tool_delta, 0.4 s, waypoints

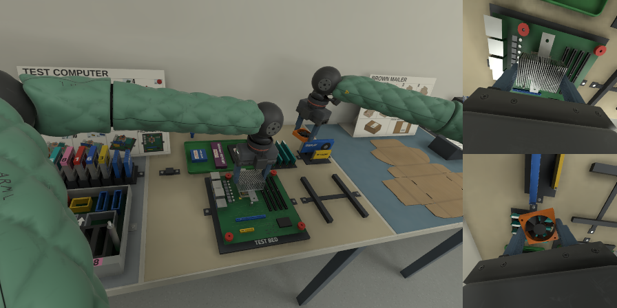R 341 448 705, 0 100 0, 56 0 -83, 59. L 125 488 484, 0 100 0, 97 0 24, 80. Base. Camera 1380, 9 64 77, 99 -14 0

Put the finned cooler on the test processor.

R500500500500500500494 L501498500500500500495 B500500500
